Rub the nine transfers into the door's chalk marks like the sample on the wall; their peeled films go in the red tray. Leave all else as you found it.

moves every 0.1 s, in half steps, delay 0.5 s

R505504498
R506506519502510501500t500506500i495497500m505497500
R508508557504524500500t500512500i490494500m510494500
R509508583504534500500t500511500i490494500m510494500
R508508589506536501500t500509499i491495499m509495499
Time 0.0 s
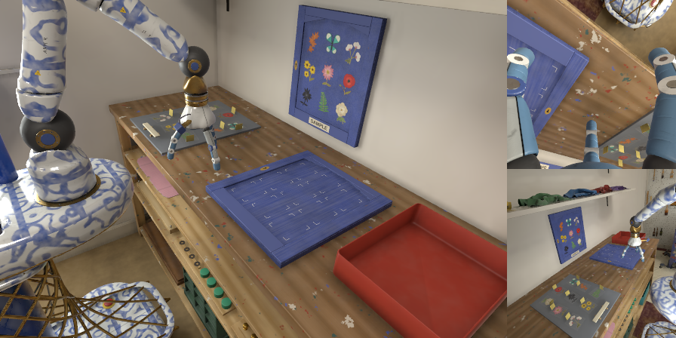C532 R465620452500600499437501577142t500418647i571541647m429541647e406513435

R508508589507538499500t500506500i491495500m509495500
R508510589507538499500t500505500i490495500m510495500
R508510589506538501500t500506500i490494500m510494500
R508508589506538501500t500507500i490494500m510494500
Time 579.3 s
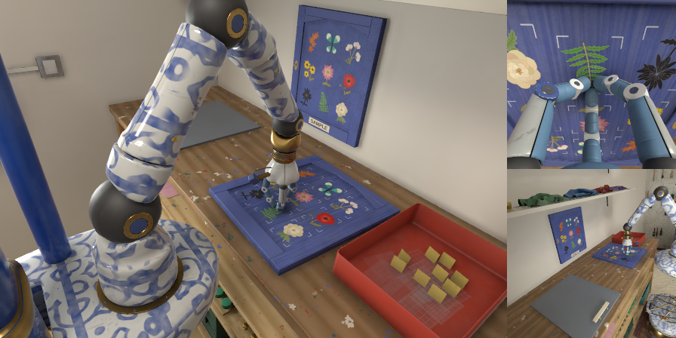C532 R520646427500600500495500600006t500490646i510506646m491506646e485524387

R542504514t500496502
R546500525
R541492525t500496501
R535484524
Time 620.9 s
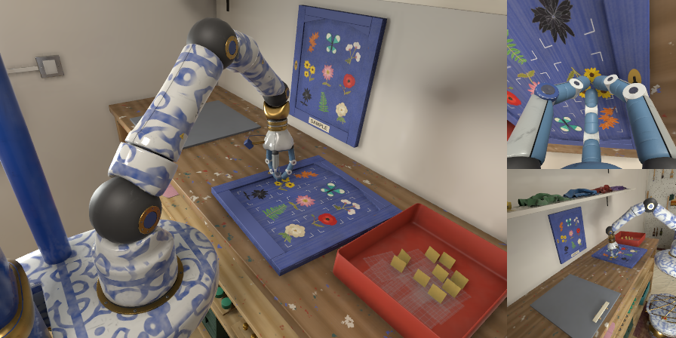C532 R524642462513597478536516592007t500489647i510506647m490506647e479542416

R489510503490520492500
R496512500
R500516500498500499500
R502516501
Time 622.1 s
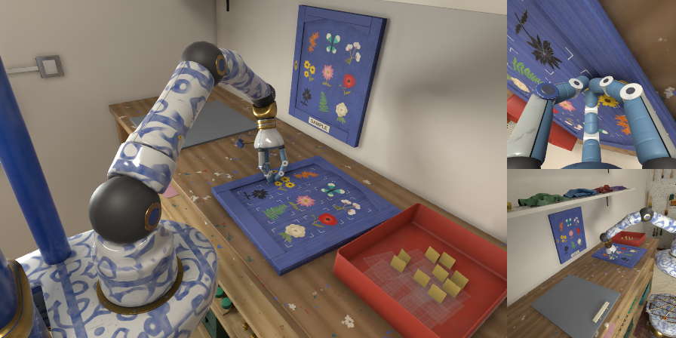C532 R519645464516589458566522572003t500488647i505501644m490506647e474554427

R511508506i512512506
R511508506i513513506
R511510506i513513507
R509510505i514514507
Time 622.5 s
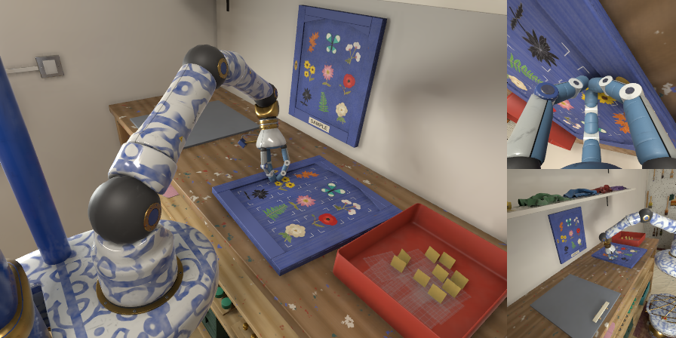C532 R521645465516589457566522572004t500488647i506501644m490506647e475555428

R511510506i514515507
R511510506i515516507
R510510508
R510512508i516517507
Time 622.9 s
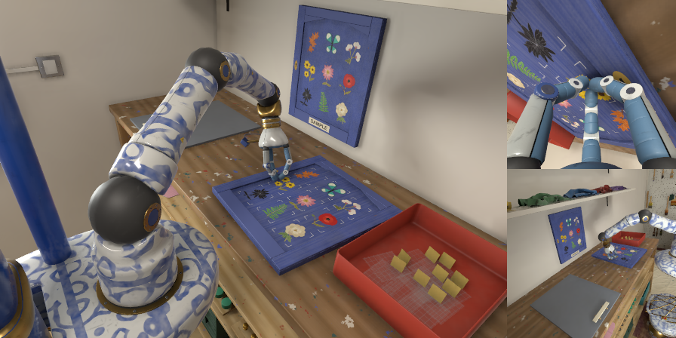C532 R523645466516589458566522572004t500488647i506502645m490506647e476557428

R510512508i516517506
R511512506i517517507
R512512507
R512512507i518518507
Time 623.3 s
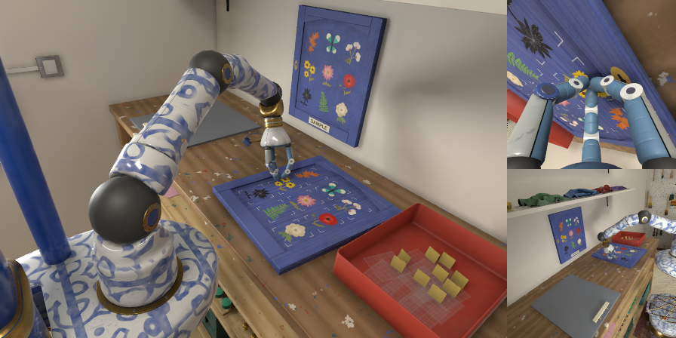C532 R525644467516589458566522572005t500488647i507503645m490506647e477558429

R511512506
R511512504i519519507
R511512504
R511514504
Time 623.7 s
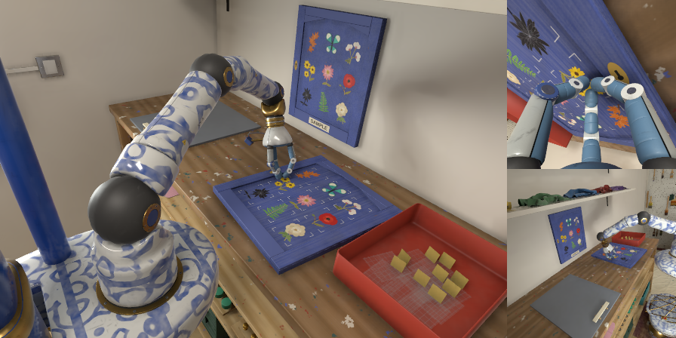C532 R526644468516589458566522572005t500488647i507503645m490506647e478560429

R512514507i518519506
R511512506
R507502504500498500500i519519506
R504494500502494501500i518519506
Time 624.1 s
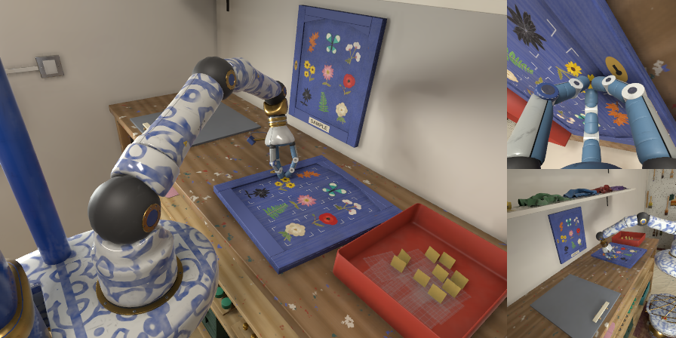C532 R528644468516589458566522572006t500489647i509504646m490506647e480562429

R503492495508484507500
R500496488514474512500i514511504
R499500486516468513500i510508503
R499502486517466514500i506504502
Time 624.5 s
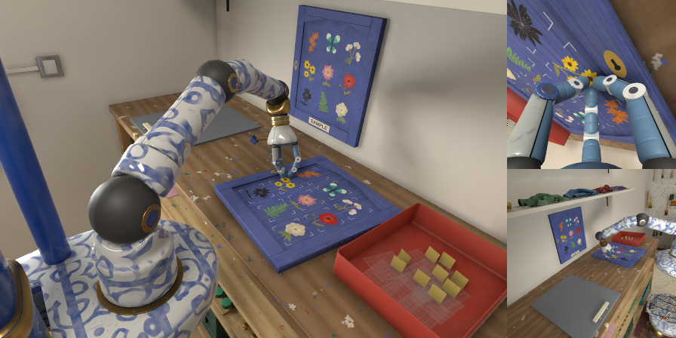C532 R530644469516589458566522572008t500489647i511508647m490506647e481563429

R499502486516466516500i503500501
R500502484516468516500i500496500
R501500482516468513500i497493499
R502500483517468514500i492488497
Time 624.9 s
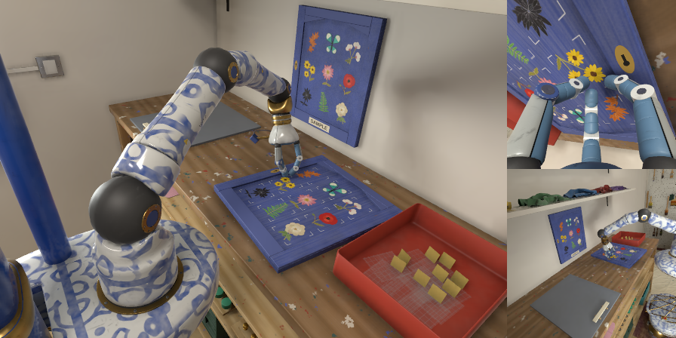C532 R530642467516593468552520583018t500489647i518520650m490506647e481553424

R502500483516468516500i491488496
R502500483516468516500
R501500485517468514500
R501500485516470513500
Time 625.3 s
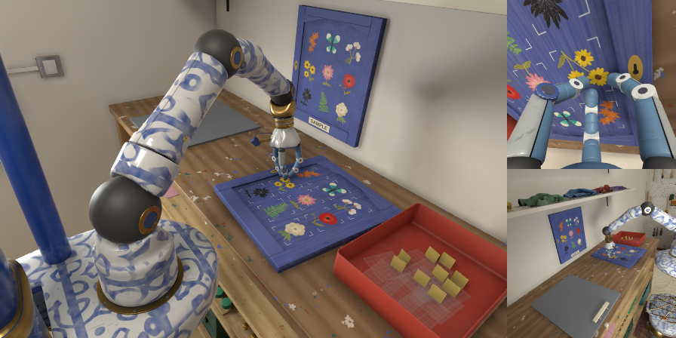C532 R530642464512598482529514595017t500489647i519518651m490506647e484544416

R501502489510480508500i499499499
hold
R499502502
hold
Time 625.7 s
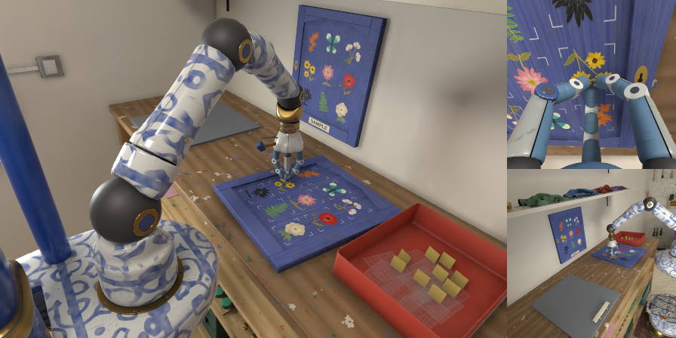C532 R530642461503600497502503600008t500489647i511506647m490506647e489538407

R498502499501498503500
R485502499502488508500
R471504498502476513500
R465506497503470515500
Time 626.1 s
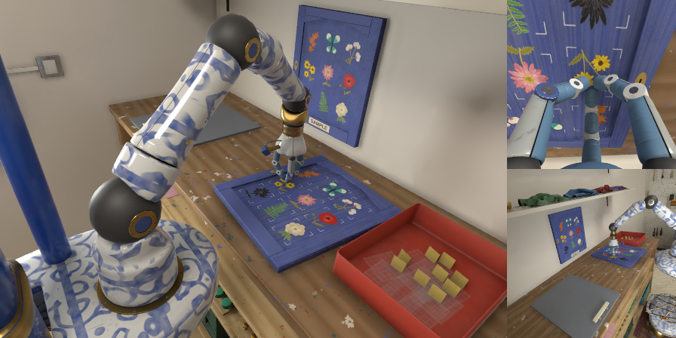C532 R530642460501600500496500600007t500489647i510506646m490506647e491537403

R464506499505468516500
R465504497505468516500
R464504499505468516500
R462504498505468516500
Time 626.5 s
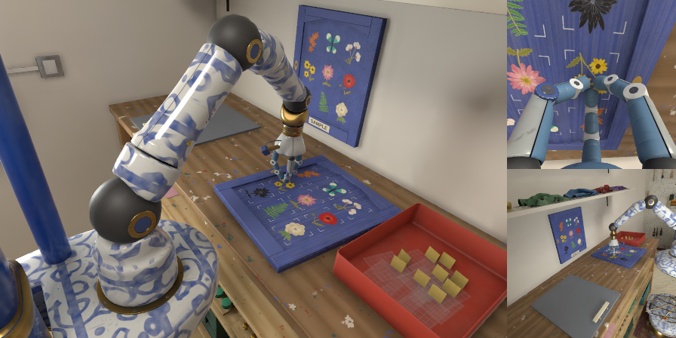C532 R527642460496600501488498599007t500489647i510506646m490506647e492537402

R465506497505472516500
R478510499503482511500
R491516500
R497518501
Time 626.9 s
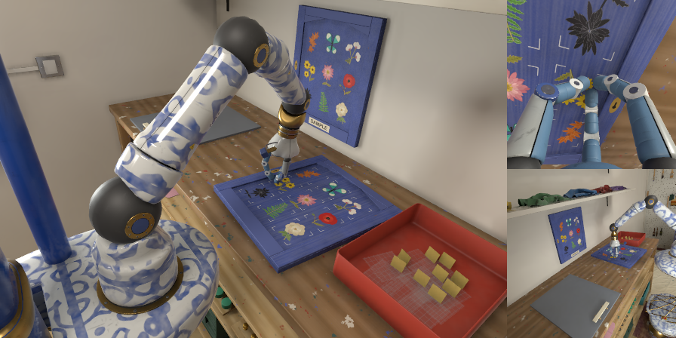C532 R519643460484599502466493594007t500489647i510506646m490506647e495538400

R500516500
R503510499
R505510503
Rt500498501
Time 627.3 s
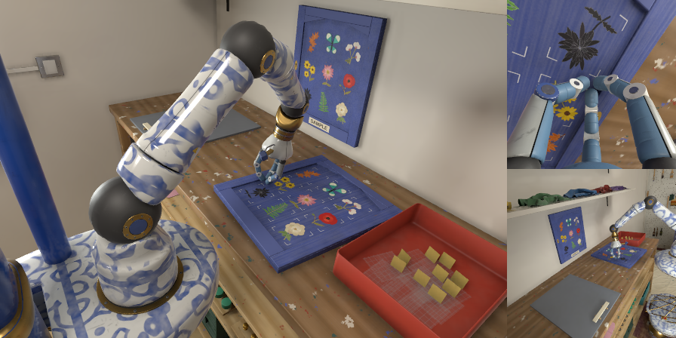C532 R514645459476597501454488588007t500489647i510506646m490506647e498539399

R505508503t500497501
R507508504
R507508504t500496502
R508508502t500495502
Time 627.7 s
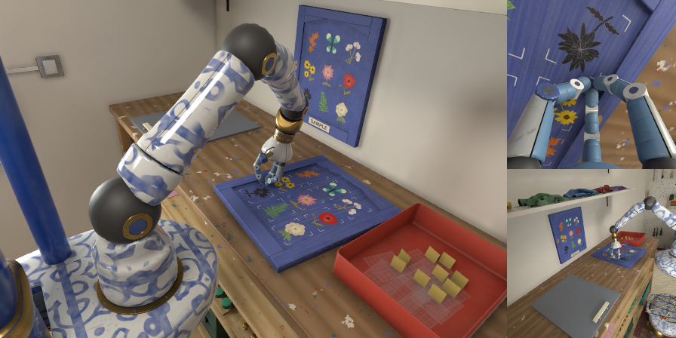C532 R514646460476597501454488588005t500491646i510506646m491506646e498540400

R508508502500500500500m497500501
R508508502t500494503m497500502
R507506504m496500502
R507506504t500493503
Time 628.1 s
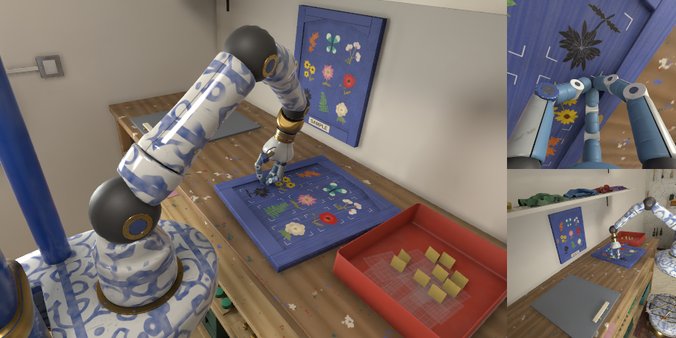C532 R515646460476597501454488588004t500491645i510506646m492506646e499541400

R508508502t500494503m496500502
R508508502t500494503
R508508502t500494503m496501501
R508510502t500494503m496501501
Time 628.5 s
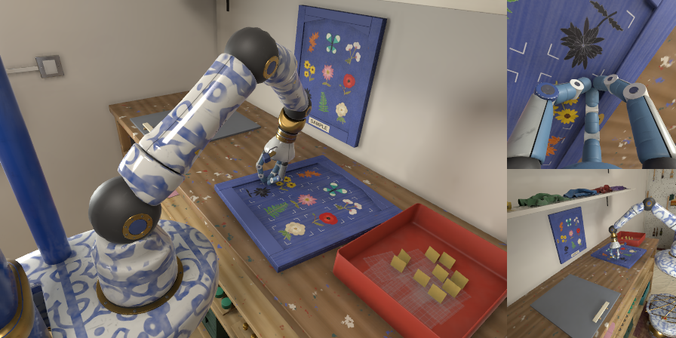C532 R516646461476597501454488588005t500490646i510506646m491505646e499542400

R508510502t500494503
R508510502
R510510503t500493503
R510510503
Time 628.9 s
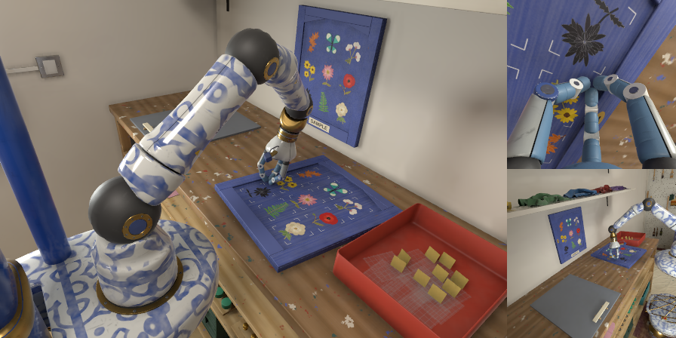C532 R517646461476597501454488588006t500489646i510506646m491505647e500542400

R507508504
R504498502m497501502
R504488502501502498500t500493503
R512486500499514493500m500500501
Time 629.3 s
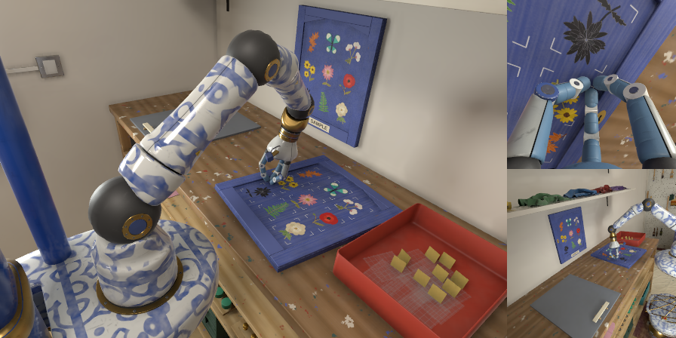C532 R518646461476597501454488588006t500489646i510506646m490506646e500543401

R522490498495526488500t500502499m502499499
R526496498494532485500t500505498m503499498
R528498499495534484500t500505498
R528500499495534484500
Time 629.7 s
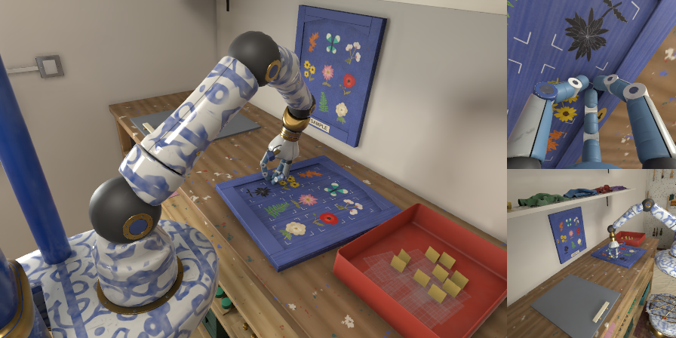C532 R519644462477597501455488589013t500483649i510506646m487506648e500543401

R530500500495534484500t500502499
R530500500495534484500
R528500499495532484500
R518500501497520489500
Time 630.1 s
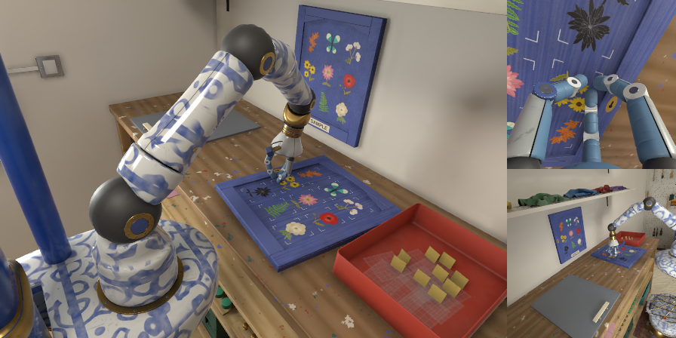C532 R524643462486599502473494596008t500487647i510506646m490505647e496540401

R506502501
hold
hold
R510504499500514496500
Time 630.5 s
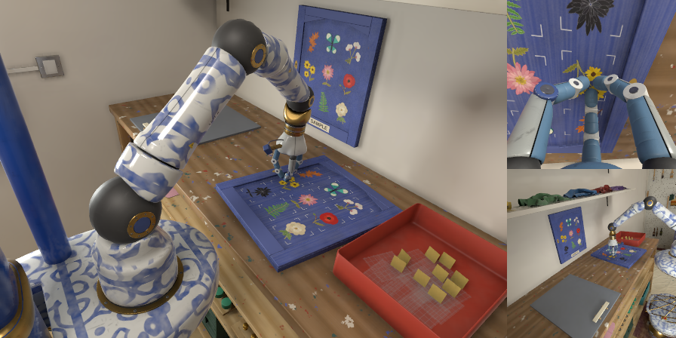C532 R531642462498600500496499600007t500488647i510506646m490505646e493539404

R520504497502528492500
R524504497502534492500
R526506498502534492500
R526506498501534489500
R526506498501534489500
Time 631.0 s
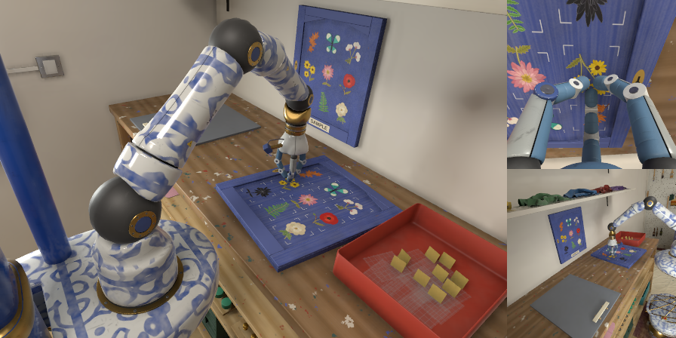C532 R532642462500600500500500600007t500488646i510505646m490505646e492539405

R526504498503534490500
R526506498502534492500
R526504498500536491500
R524506497500532491500
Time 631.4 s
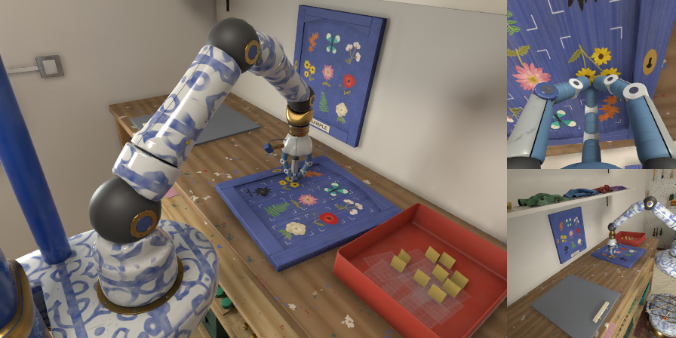C532 R537643461506600501524498597007t500488646i510506646m490505646e490539406

R517510498502522492500
R507514499
R500516500
R500516500500500500500
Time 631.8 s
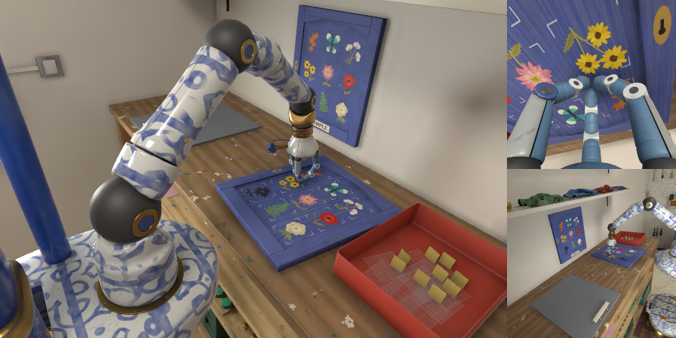C532 R543643461513599499547494588007t500488646i510505646m490505646e489541409

R499512497
R497512496t500499501
R497510496i501500501
R495510497t500497502
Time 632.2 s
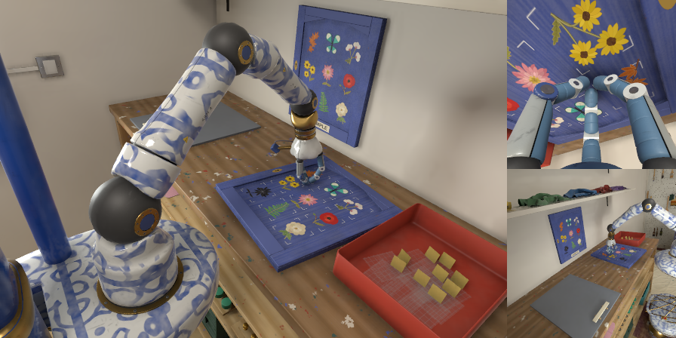C532 R546645461517598498558491581007t500489646i510505646m490505646e488542411

R495510497t500496502
R494510494
R494510494t500495503i503499502
R494510494t500494503
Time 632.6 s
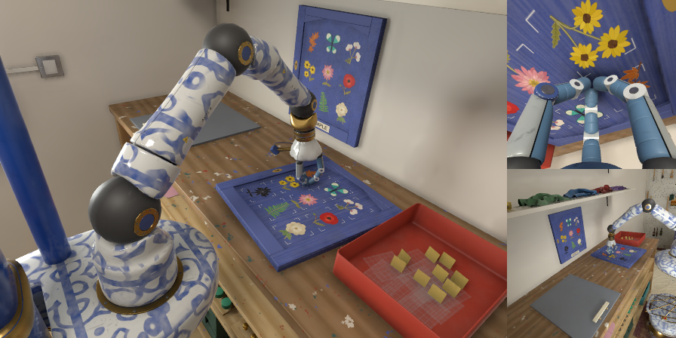C532 R545646460517598499558491581005t500491645i509506646m490505646e488542411

R494510494t500493503i504498502
R492510493i505498502
R492510493t500492503
R492510493i506498502
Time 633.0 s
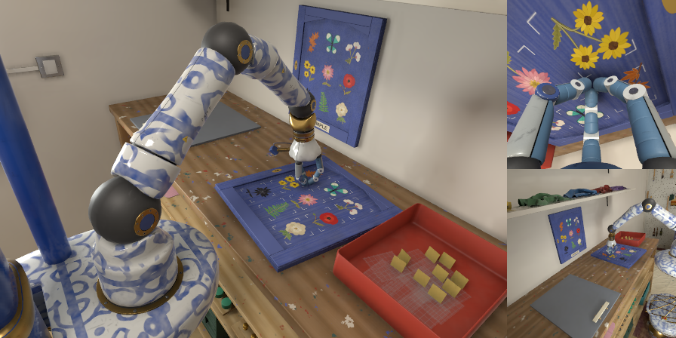C532 R545646460517598499558491581004t500492645i508507646m490505646e488541410

R494510494t500492504
R494510494i506498502
R496500495t500492504i506499502
R497492496499498502500i506499502
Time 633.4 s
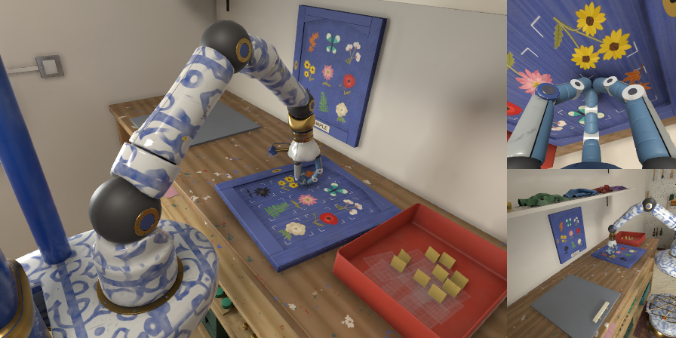C532 R544645459518598499558491581004t500491646i508506646m490505646e487540410

R495490502498486504500i503500500
R488490505499474506500t500499500i498501499
R483494507498466508500t500505498i496502499
R480498507499466511500t500506497
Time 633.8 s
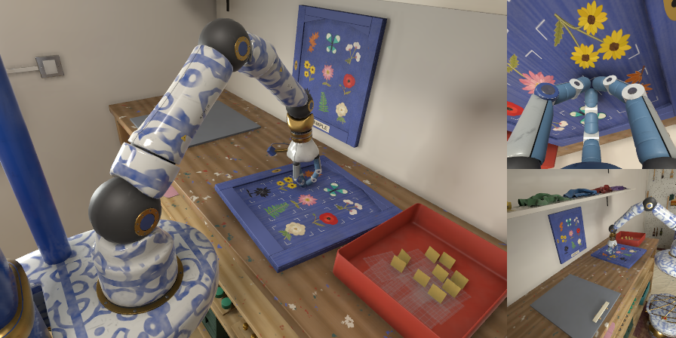C532 R543645458517598499558491581005t500490646i509505647m490505646e487539409

R482500508499466511500
R482500508499466511500
R482500508497466510500
R480500507498466508500
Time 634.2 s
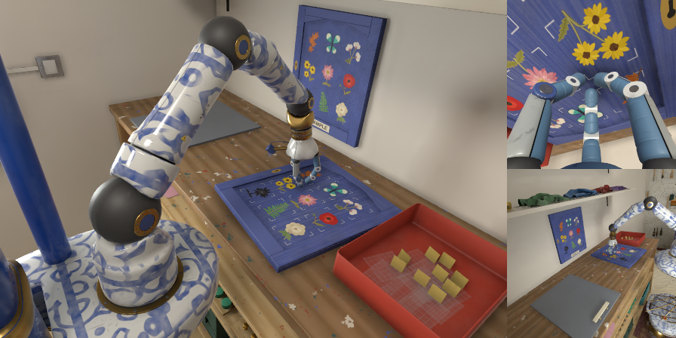C532 R541643459514599500548493587012t500483649i513505647m490505646e488538407

R482500508500466509500
R483500507500468509500
R489502503499480506500
hold
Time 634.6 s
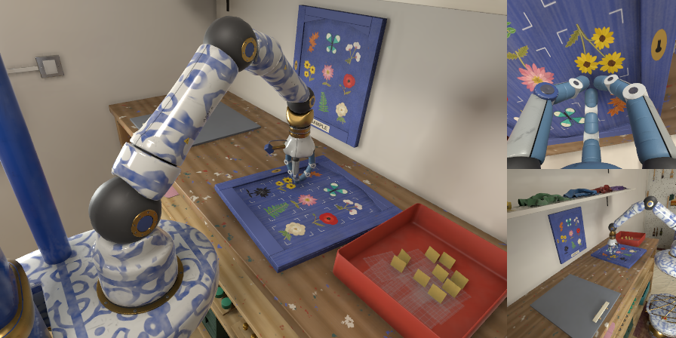C532 R537642461507600501526497597007t500488647i510506647m490505646e491539405

hold
hold
R485510490500498500500
R473520483
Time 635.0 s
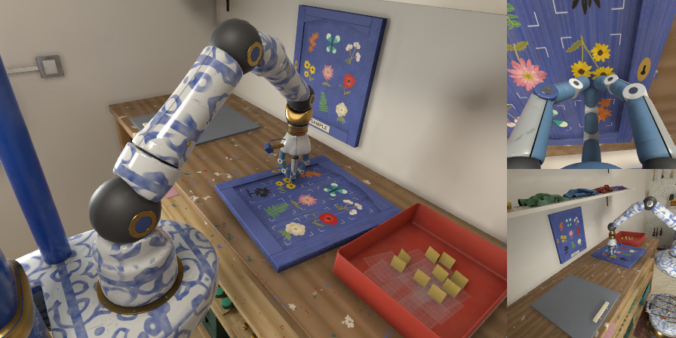C532 R533642462501600501503499600007t500488647i510506647m490505646e493539405

R478522486
R491518495
R498514499
R500512500
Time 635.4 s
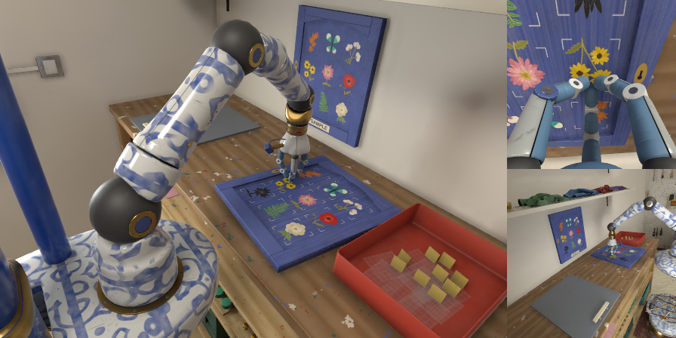C532 R532643461500600500501500600007t500488647i510506647m490505646e492539404

R500516500
hold
R502518501
R504518502i501499500
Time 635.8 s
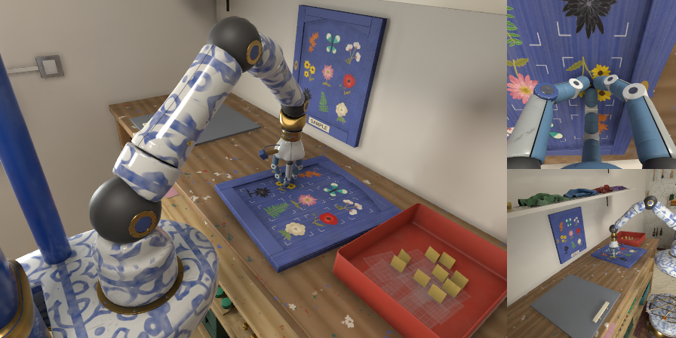C532 R529646460500600500501500600007t500489646i510506647m490505646e492538404

R507516504m500501501
R509514505t500499501
R508512507t500498502
R505512507m498502501
R499510506t500497502i500502501
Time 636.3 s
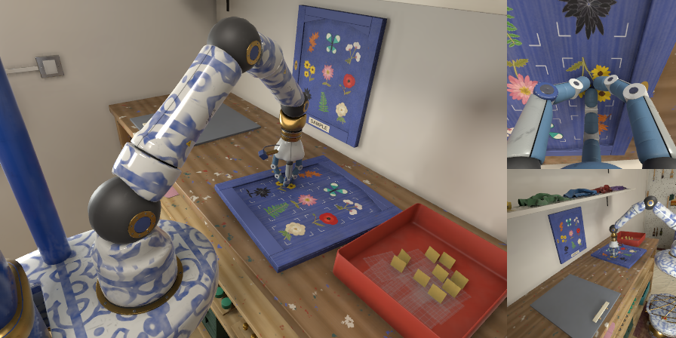C532 R529646460500600500501500600006t500489646i510506646m490505646e492539404

R492510502m497502501
R489510496m497502502
R488510493t500495503i501502502m497502502
R487510491
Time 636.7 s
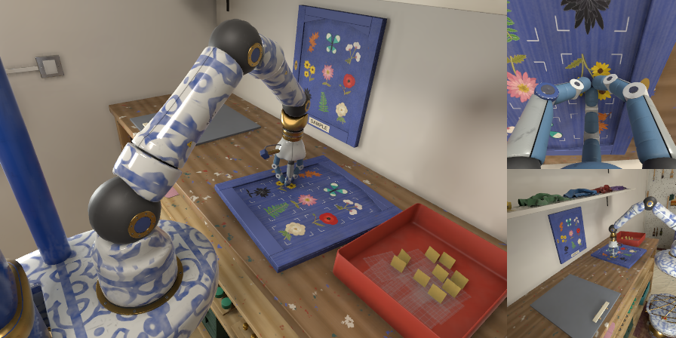C532 R530646461500600500501500600004t500490646i510504646m492505646e492540405

R489510492
R494512490t500495502i502500501
R500512491
R506512494i503500501m499500501
